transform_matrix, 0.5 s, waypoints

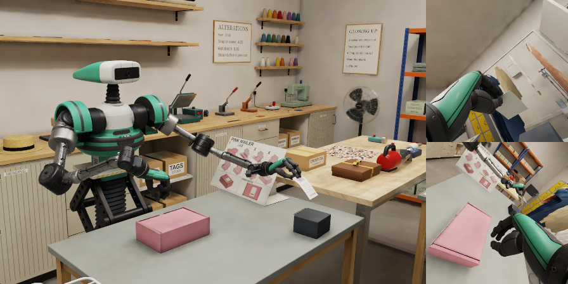R 507 -120 208, 2 19 -98, 12 97 19, 5, tips 15 37 124, 24 57 126, 6 57 125, -10 40 66, -21 39 60. L 740 428 224, 91 6 -42, -42 -2 -91, 0, tips 15 -40 124, 24 -51 126, 6 -51 125, -10 -43 56, -22 -42 51. Base. Camera 1655 -1031 726, -68 70 -21, 72 70 1
right matrix: -0.992 0.121 0.025 0.507 0.124 0.974 0.190 -0.120 -0.001 0.192 -0.981 0.208; gripper: 0.005; thumb: 0.015 0.037 0.124; index: 0.024 0.057 0.126; middle: 0.006 0.057 0.125; ring: -0.010 0.040 0.066; little: -0.021 0.039 0.060
left matrix: 0.061 -0.415 0.908 0.740 -0.998 -0.018 0.059 0.428 -0.008 -0.910 -0.415 0.224; gripper: 0.000; thumb: 0.015 -0.040 0.124; index: 0.024 -0.051 0.126; middle: 0.006 -0.051 0.125; ring: -0.010 -0.043 0.056; little: -0.022 -0.042 0.051
base: 0.000 0.000 0.000

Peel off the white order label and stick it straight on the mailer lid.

right matrix: -0.992 0.122 0.025 0.506 0.124 0.974 0.190 -0.120 -0.001 0.192 -0.981 0.197; gripper: 0.006; thumb: 0.015 0.036 0.124; index: 0.023 0.058 0.125; ring: -0.010 0.040 0.067; little: -0.021 0.039 0.059
left matrix: 0.044 -0.417 0.908 0.680 -0.999 -0.011 0.043 0.340 -0.008 -0.909 -0.417 0.214; thumb: 0.016 -0.049 0.120; index: 0.022 -0.046 0.124; middle: 0.005 -0.045 0.122; ring: -0.010 -0.043 0.055
